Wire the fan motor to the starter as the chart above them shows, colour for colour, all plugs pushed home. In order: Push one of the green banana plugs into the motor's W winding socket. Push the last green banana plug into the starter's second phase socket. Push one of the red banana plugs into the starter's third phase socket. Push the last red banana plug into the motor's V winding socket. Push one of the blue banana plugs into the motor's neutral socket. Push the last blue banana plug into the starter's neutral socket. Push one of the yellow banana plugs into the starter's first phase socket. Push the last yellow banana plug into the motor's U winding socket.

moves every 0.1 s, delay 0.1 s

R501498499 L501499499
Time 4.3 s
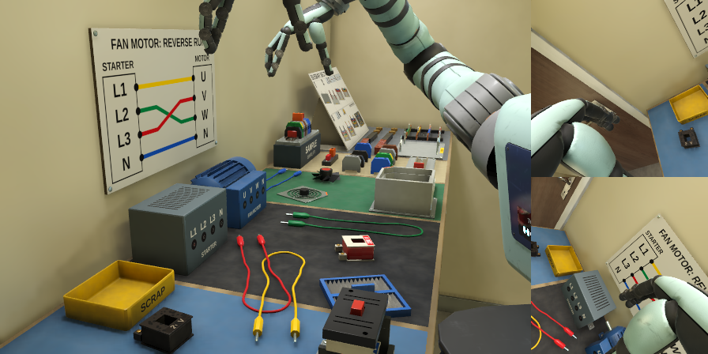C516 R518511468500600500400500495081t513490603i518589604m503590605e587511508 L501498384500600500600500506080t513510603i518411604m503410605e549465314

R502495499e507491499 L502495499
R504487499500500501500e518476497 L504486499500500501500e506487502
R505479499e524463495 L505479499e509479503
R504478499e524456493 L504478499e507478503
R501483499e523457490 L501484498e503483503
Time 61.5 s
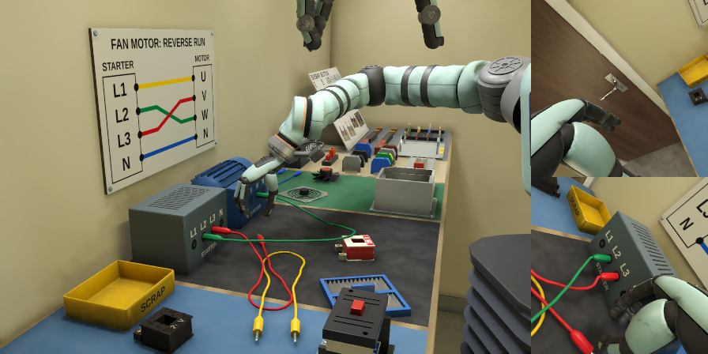C516 R499578475499600500402499482022t513522605i520556605m505557605e566524539 L524496346500600500600500502079t513506605i518414605m503414605e601482304

hold
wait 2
R501499500
hold
R501502499499501500500
R501509497
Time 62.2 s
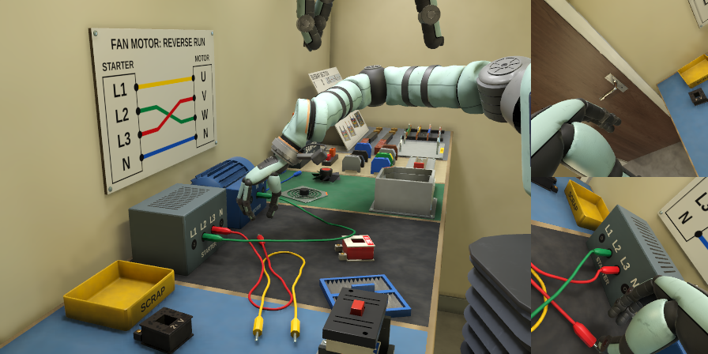C516 R501579476499600500401499484022t513522605i520556605m505557605e567524540 L524496346500600500600500502079t513506605i518414605m503414605e601482304

R501516495500501500500
R501520495500502500500
R502521496
R502517498
R501510499
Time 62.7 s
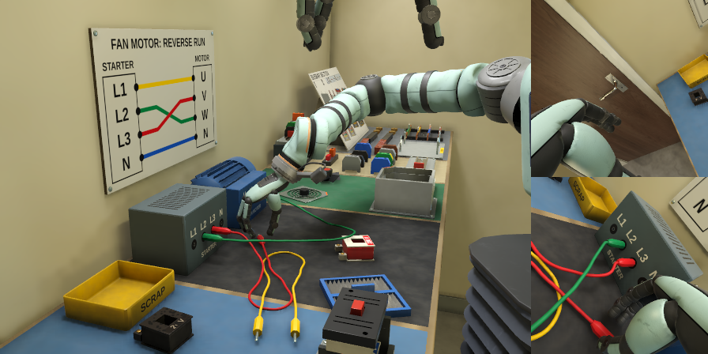C516 R501588473500600500401500486022t513522605i520556605m505557605e566530538 L524496346500600500600500502079t513506605i518414605m503414605e601482304

R501503500
hold
Rt500503500i500497500m500497500
Rt500505500i500495500m500495500
Ri500495500m500495500
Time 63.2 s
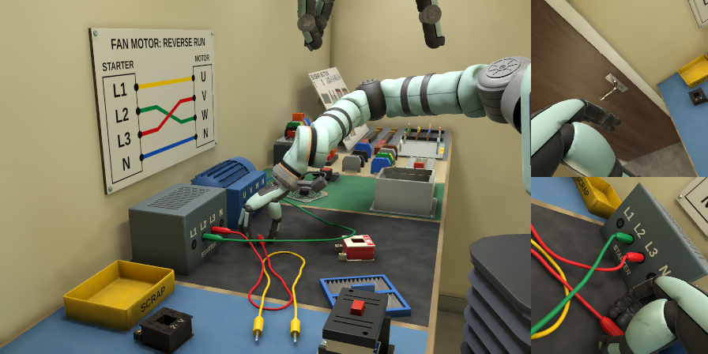C516 R501591473500600500401500486020t513523605i520555605m505555605e565532537 L524496346500600500600500502079t513506605i518414605m503414605e601482304

Rt500506500i500494500m500495500
Rt500506500i500494500m500495500
Rt500507500i500494500m500495500
Rt500508499i500494500m500495500
Rt500507498i500498499m500499499
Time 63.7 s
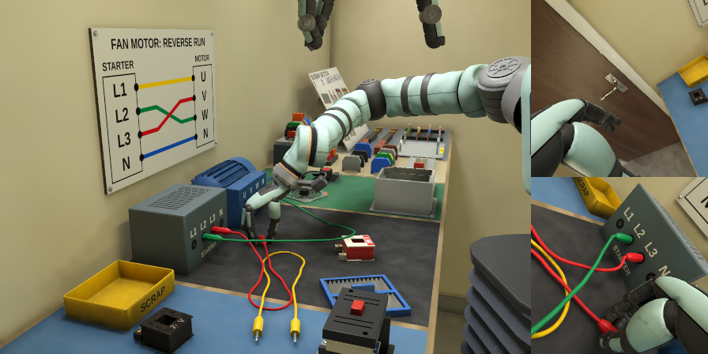C516 R501591473500600500401500486010t513526606i520547606m505548606e565532537 L524496346500600500600500502079t513506605i518414605m503414605e601482304

Rt501513496i499496498m500497498
Rt501518494i498494497m500495497
Ri498493497m499494497
Rt501518494i498491497m499492497
hold
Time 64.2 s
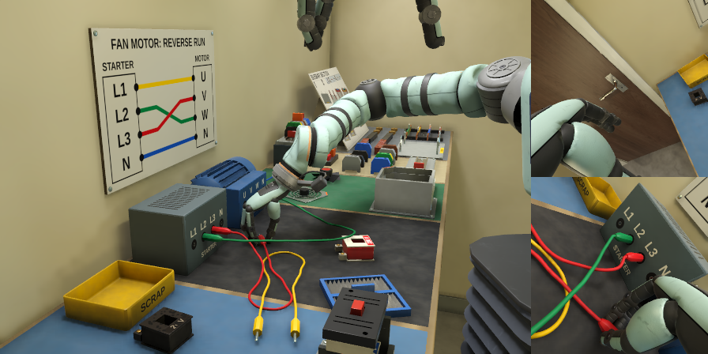C516 R501591473500600500401500486008t513528605i520547606m505548605e565532537 L524496346500600500600500502079t513506605i518414605m503414605e601482304

Rm500493497
hold
R501498501
R501490501
R501479502500499500500
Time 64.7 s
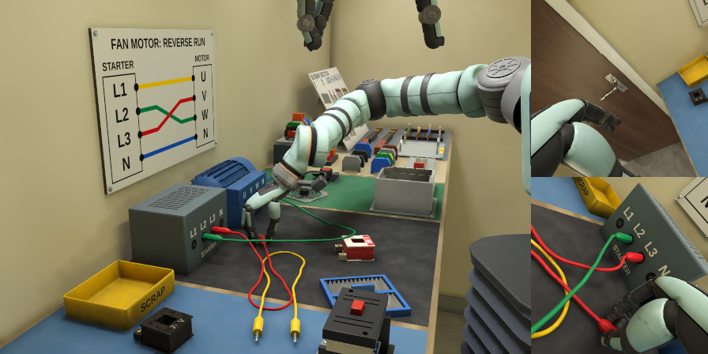C516 R501590473500600500401500486007t512528605i520547606m506548606e566531538 L524496346500600500600500502079t513506605i518414605m503414605e601482304

R502466503500493500500
R503455504500485500500
R504450507500476500500
R507451512500470500500
R514462523500468500500
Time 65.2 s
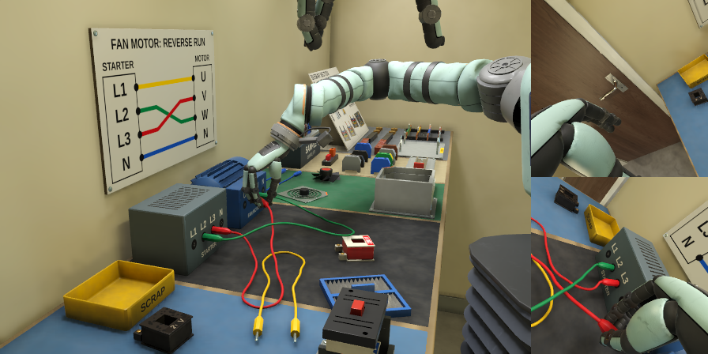C516 R502570476500600500409500460007t512528605i520547606m506548606e569521542 L524496346500600500600500502079t513506605i518414605m503414605e601482304

R519477533500467499500
R520498539499467499500
R517517539499468500500
R509531533500471500500
R501536525500476500500
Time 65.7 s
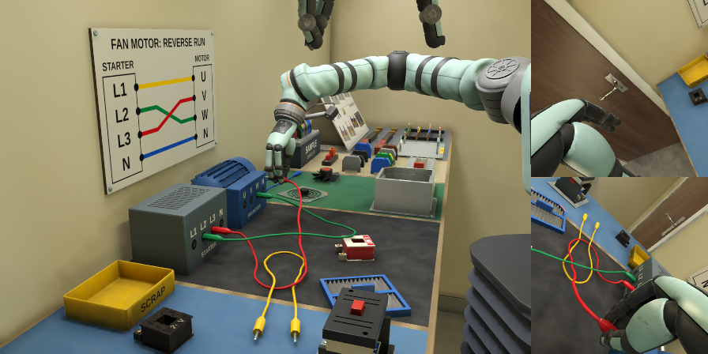C516 R511567494499600500448499415007t512528605i520547606m506548606e584516552 L524496347500600500600500502079t513506605i518414605m503414605e601482304

R498532517500486500500
R498524511500495500500t503517494
R500512505
R502502501501500500500
hold
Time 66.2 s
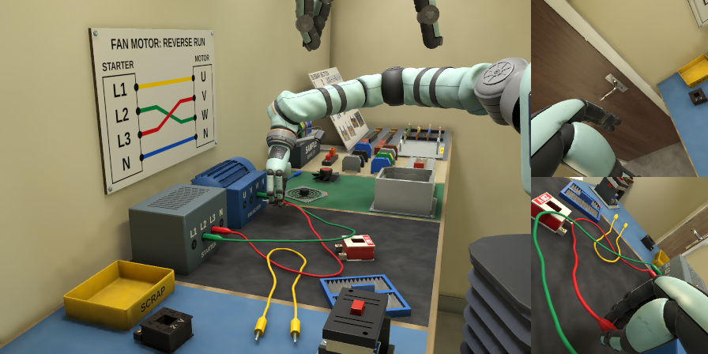C516 R510581501500600499464499407007t513528605i520547606m506548606e583525551 L524496347500600500600500502079t513506605i518414605m503414605e601482304

hold
hold
hold
hold
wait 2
R497498499500501500500
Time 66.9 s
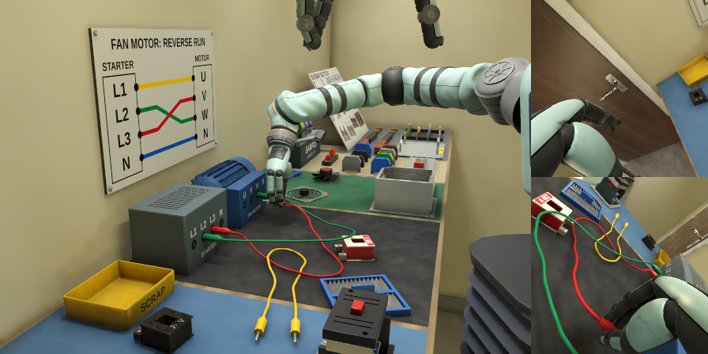C516 R510581501500600500464500407007t513528605i520547606m506548606e583525551 L524496346500600500600500502079t513506605i518414605m503414605e601482304

R494499500500502499500
R493499501
R493498502
R493498503
R494498502e494500496
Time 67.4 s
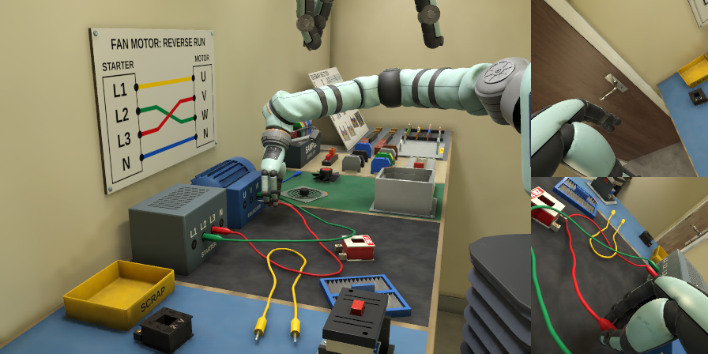C516 R507581502501600500463500407007t513528605i520547606m506548606e580526550 L524496346500600500600500502079t513506605i518414605m503414605e601482304

R495498502e494499496
R497498501500500501500t501516494m499493496
R498499501
R498499501
R498498501
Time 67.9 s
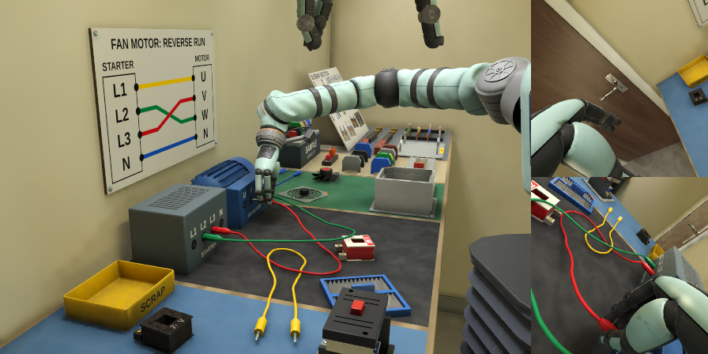C516 R504581503500600499463500407007t513528605i520547606m505547605e578527548 L524496346500600500600500502079t513506605i518414605m503414605e601482304

R499498501
hold
R500498500
hold
hold
R500499501t501520493i498489495m500491496
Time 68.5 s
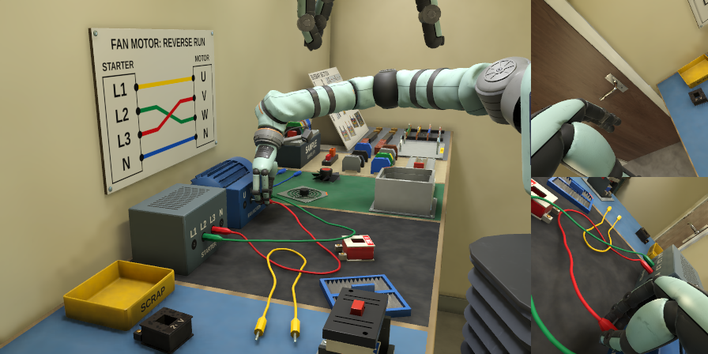C516 R503581503500600500463500407007t513528605i520547606m505548605e577527548 L524496346500600500600500502079t513506605i518414605m503414605e601482304

R499499502t503533484i496482491m499485492
R497498502t506542474i495477487m498480488
R496498502t506543473m498480487
R495499502500497500500
R495499503500495500500
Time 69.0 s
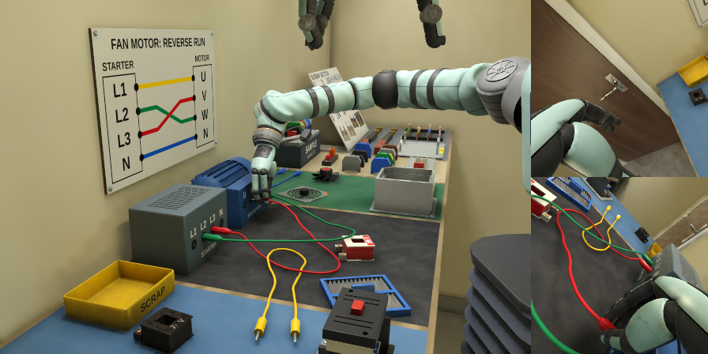C516 R502581503500600499463499407006t514529605i521546606m506547605e577527547 L524496346500600500600500502079t513506605i518414605m503414605e601482304

R496498502500494500500
R497498502500495501500t503534482i496482491m499485491
R499498502500497501500t500512496i499493497m500495497
R501499501t499499500i500499500m500501500
R501499500t499498500i500501500m499501500
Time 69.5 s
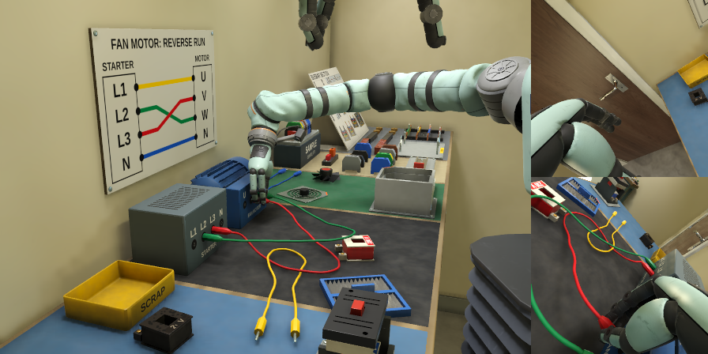C516 R501581504500600499471499404007t515529605i520548606m506547605e574529545 L524496346500600500600500502079t513506605i518414605m503414605e601482304

R503499500500499500500t499498500m499502500
R506499499500493500500t499498500i500502500m499502500
R509499498500487500500t499496499i500505499m500505500
R510499497500485500500t499498499
R510500497500484501500t499506499i500494499m501497500
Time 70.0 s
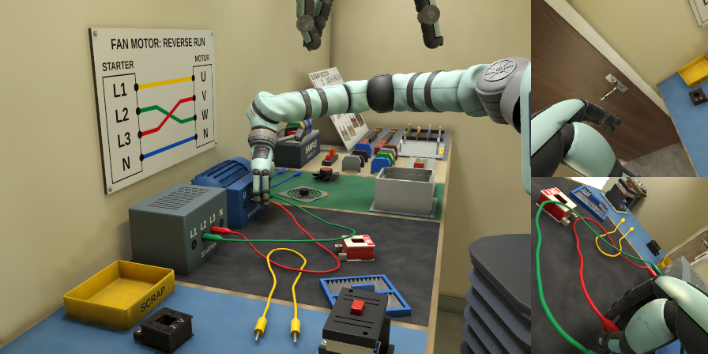C516 R503581504500600499481499402014t514525605i520551606m505551605e574529545 L524496346500600500600500502079t513506605i518414605m503414605e601482304

R507500498500484501500t499506500i500495500
R503499499500485500500i499495500
R501498500501491500500i499494500m500495500
R501499500501497500500t499499500m500495500
R501499500t499499500i500492499m500495500
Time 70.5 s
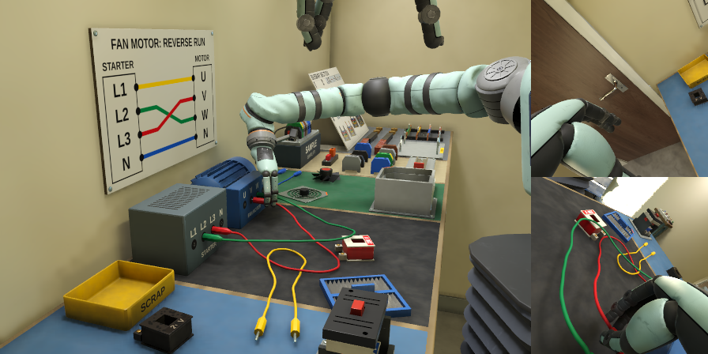C516 R505581503500600500507500400007t513528605i520548607m505547605e571531542 L524496346500600500600500502079t513506605i518414605m503414605e601482304

R500499501i500491498m500500499
R499499502t500510498i498493498m499496498
R498499502t502527489i495486493m499488493
R496499502t504539478i492479489m498481489
R495499503t505540473i492475486m499479486
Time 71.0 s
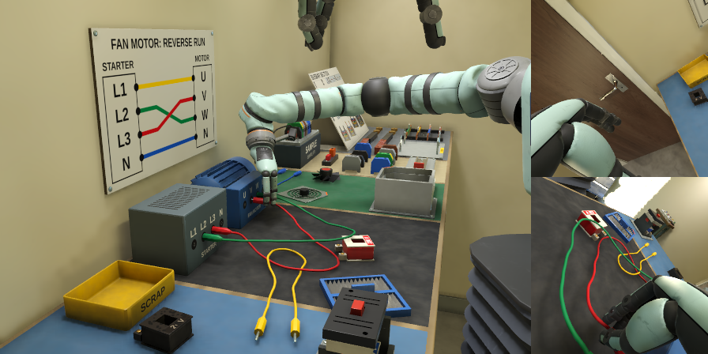C516 R505581503500600500508500400003t514530605i521545606m504545605e570531542 L524496346500600500600500502079t513506605i518414605m503414605e601482304

R494499504t504537475i493477487m500478486
R493499504
R493499504t503536475i492477487
R492499504t503536475i492476487m497476484
R494499503
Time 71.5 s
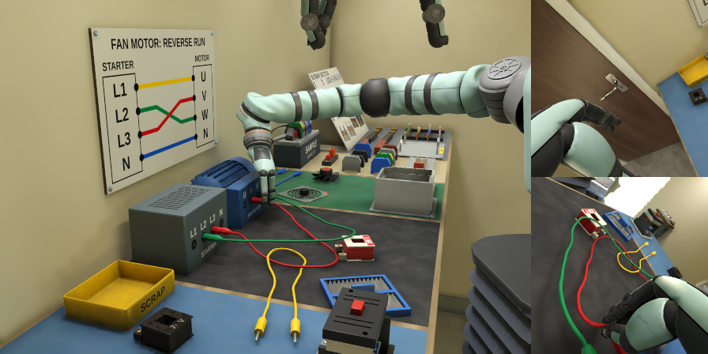C516 R503581504500600500508500400000t516534603i521544606m505546606e568531540 L524496346500600500600500502079t513506605i518414605m503414605e600482304

R494499503
hold
R494499503
hold
hold
R497499502t502534479i492479489m497478486
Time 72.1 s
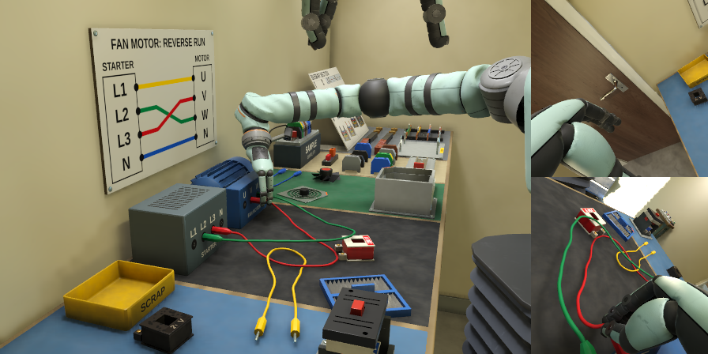C516 R503581504500600500508500400000t517534603i521544606m506546607e568532539 L524496346500600500600500502079t513506605i518414605m503414605e600482304

R500499501t499519491i497493497m498489493
R502499500t496498500i499505499m500503498
R504498499t496490501i500511499m500508499
R507492497t496489501i499510498m500508499
R512484495500501500500t496489501i499508499
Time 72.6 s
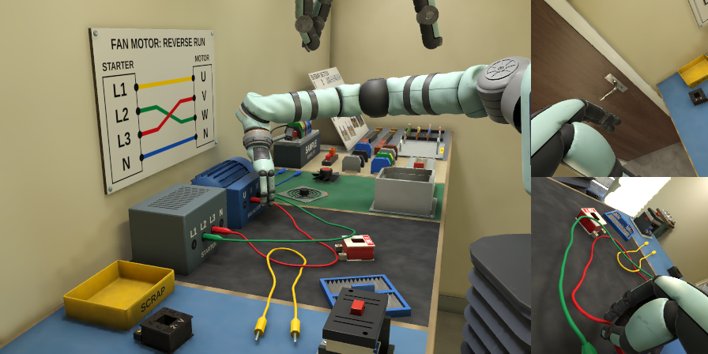C516 R503581504500600500508500400006t515531604i521549606m505550605e569531541 L523496347500600500600500502079t513506605i518414605m503414605e600482304

R518474494500504500500t498496500i499502500m500502500
R520467493500508500500t500499500e517478515
R520464493499512500500t501502500
R518463494499515500500
R516463495499516499500
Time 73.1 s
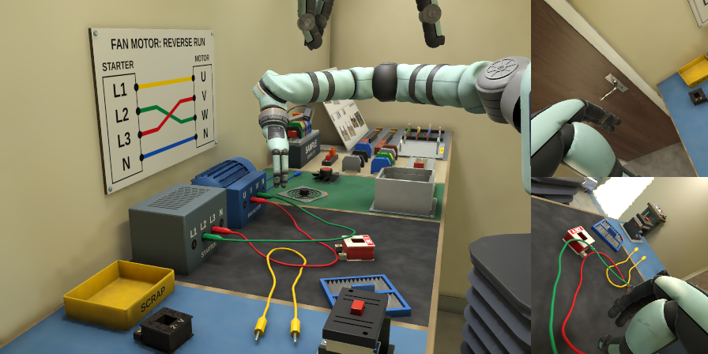C516 R512568500499600500496500400020t512523604i520555605m505555605e578522548 L524496346500600500600500502079t513506605i518414605m503414605e601482304

R514464495499515499500
R511470496500511500500
R508477497500506500500
R505487499
hold
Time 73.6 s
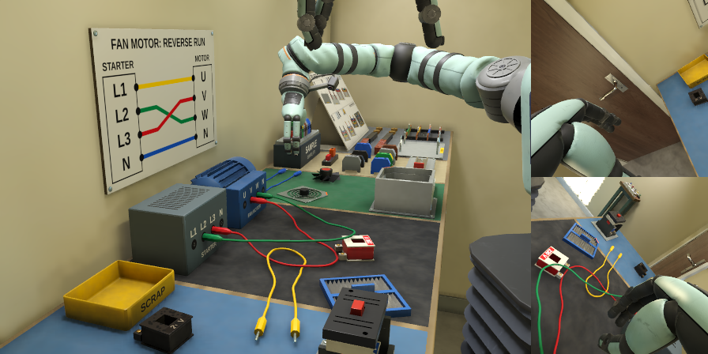C516 R518551498499600500473500404019t513524604i520555605m505555605e587511553 L524496346500600500600500502079t513506605i518414605m503414605e601482304

R501499500
hold
B500500499
B503499489
B507497472
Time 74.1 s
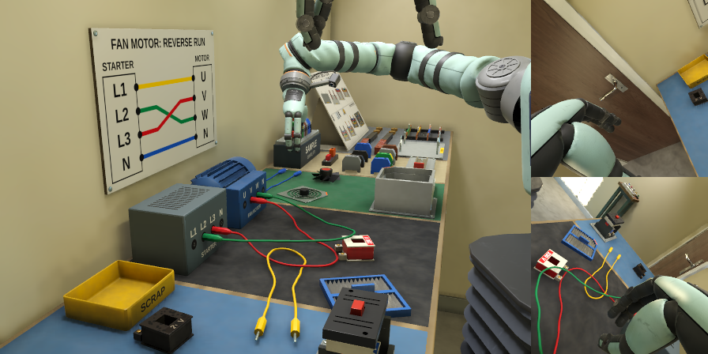C516 R519550498500600500473500404018t513524604i520555605m505555605e588511553 L523496347500600500600500502079t513506605i518414605m503414605e600482304

B511496456
B514495449
B514495451
B510496462
B505498480
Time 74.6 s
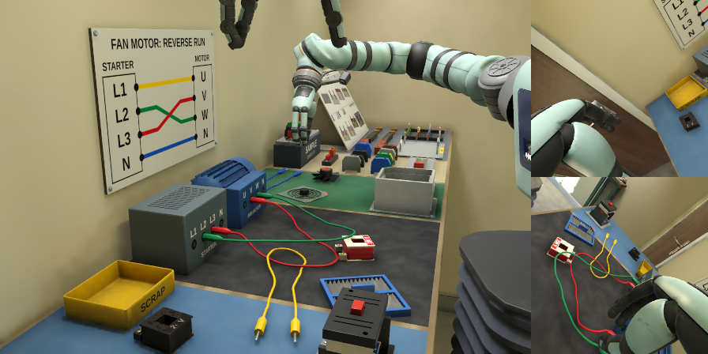C516 R525551518500600500459500409018t513524604i520555605m505555605e601511562 L506497368500600500599500486079t513506604i518414605m503414605e576482314

hold
hold
hold
hold
hold
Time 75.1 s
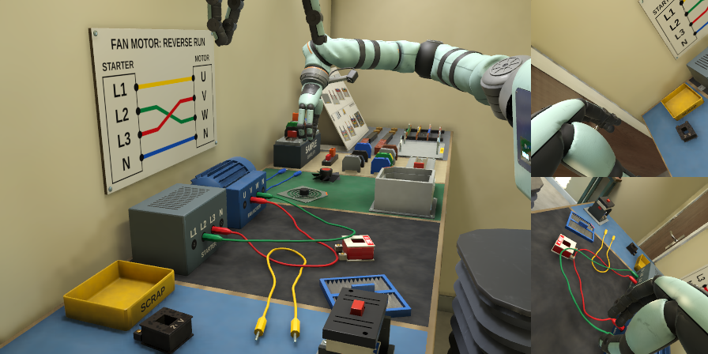C516 R528550522499600500456500410018t513524604i520555605m505555605e606511563 L504496372500600500598500483079t513506604i518414605m503414605e571482316

hold
hold
hold
hold
R500501508t500498500i500502500m500502500
